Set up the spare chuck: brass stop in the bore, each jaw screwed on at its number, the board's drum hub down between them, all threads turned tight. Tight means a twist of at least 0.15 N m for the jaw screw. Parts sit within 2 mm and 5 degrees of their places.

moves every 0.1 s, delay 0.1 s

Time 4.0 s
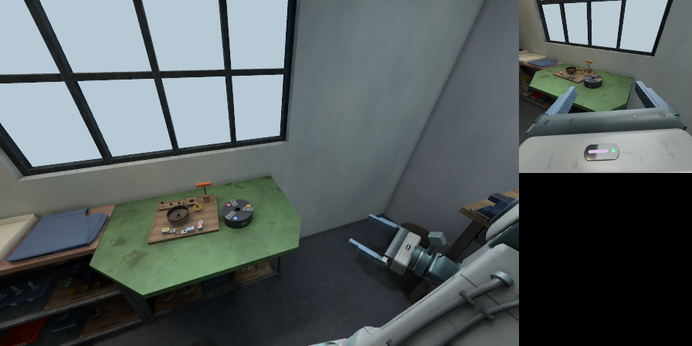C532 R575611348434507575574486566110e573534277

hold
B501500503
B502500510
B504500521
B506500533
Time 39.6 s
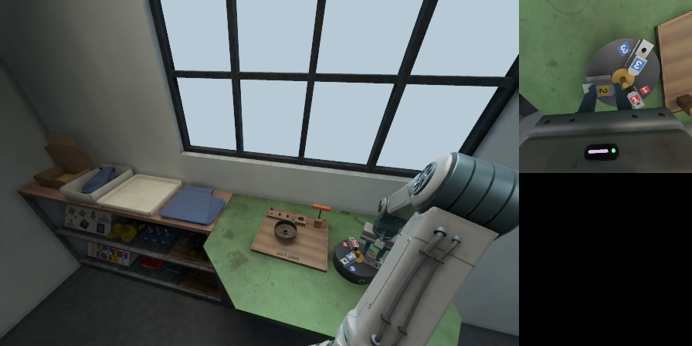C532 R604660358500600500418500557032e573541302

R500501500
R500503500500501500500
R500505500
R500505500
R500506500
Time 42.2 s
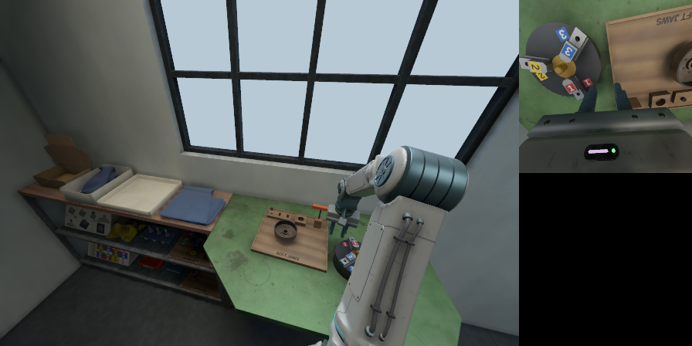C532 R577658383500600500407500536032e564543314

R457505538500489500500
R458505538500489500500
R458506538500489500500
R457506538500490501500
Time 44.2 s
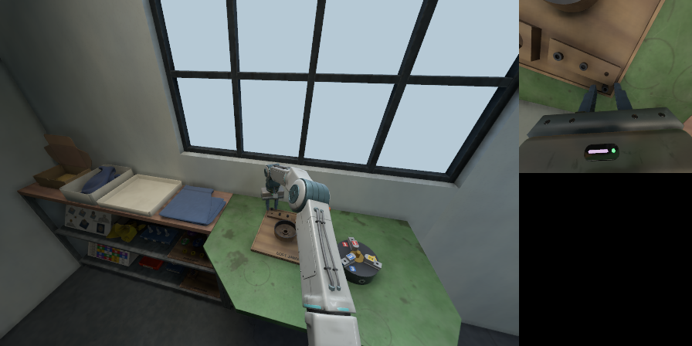C532 R517675437500600500401500483032e536587356

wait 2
R501501501
R501502502
hold
R500502500
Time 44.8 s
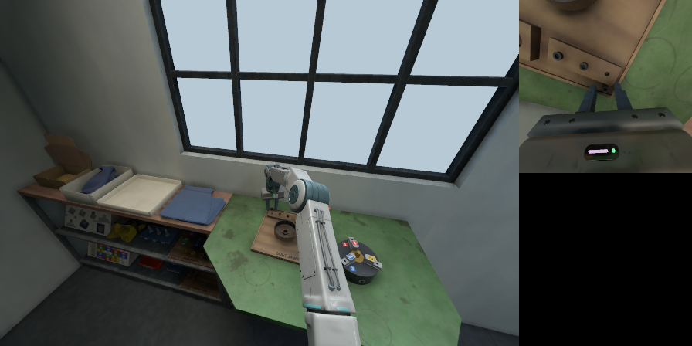C532 R517675438500600500401500483032e536588357

hold
R500501500500500500468
hold
hold
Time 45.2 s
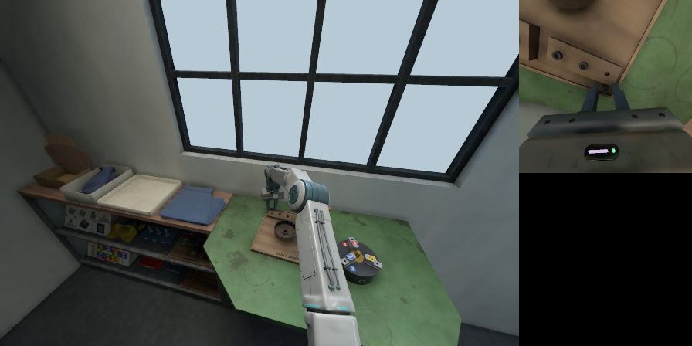C532 R517676438500600500401500483012e536588357

hold
R500494499
R500485499
R501471499
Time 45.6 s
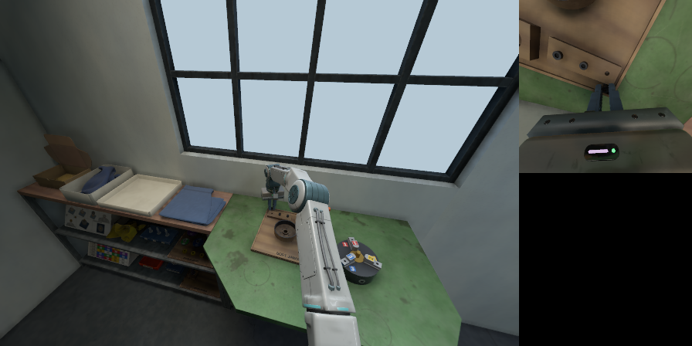C532 R517675438500600500401500483012e536588357

R503458498e505481492
R507449495
R513446491500501500500
R521451485500502500500
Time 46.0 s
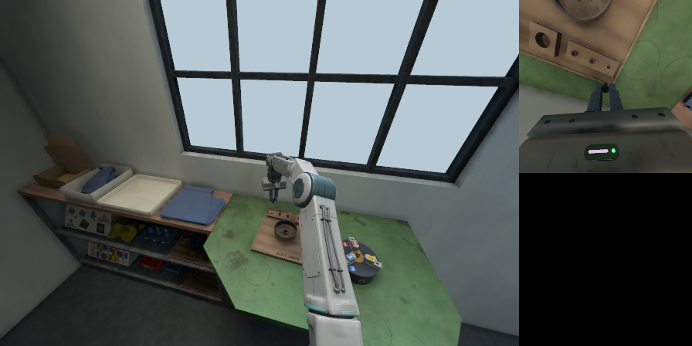C532 R519657437500600500401500483012e538580353

R531460478499503500500
R540472472499504500500
R545485468500504500500
R547494466500504500500
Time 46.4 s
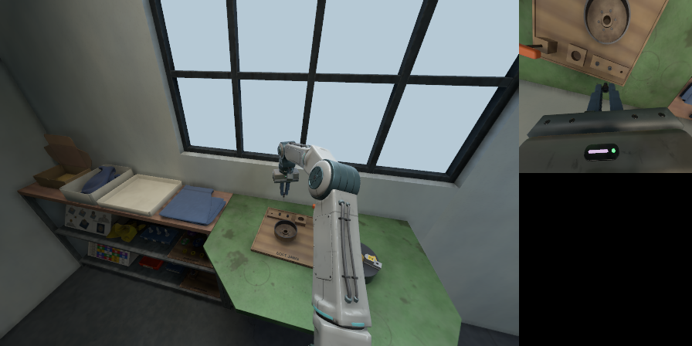C532 R532642427500600500401500488012e545565344

R548498466499505500500
R548500467499505500500e525479472
R548500467500504500500
R549500466500504500500
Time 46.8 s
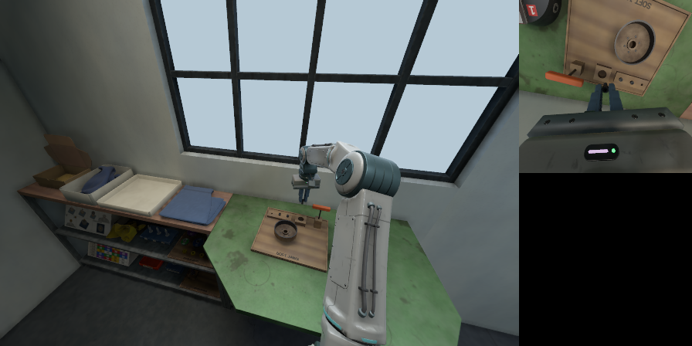C532 R552641413500600500400500495012e555554332

R548500466500504500500
R548500466499505500500
R548500466499505500500
R548501466500504500500
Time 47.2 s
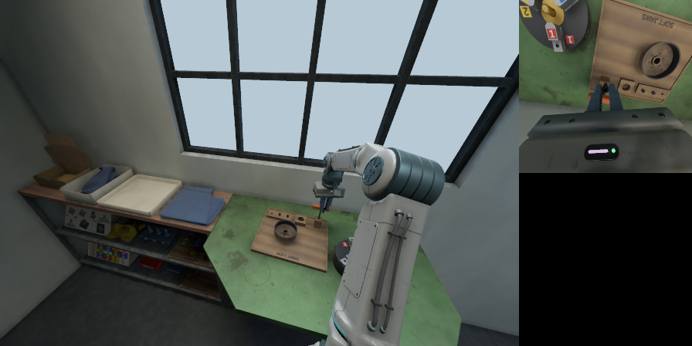C532 R572641399500600500400500501012e563547320

R547504467500504500500
R545512469500504500500
R541522472500504499500
R531530478500503499500
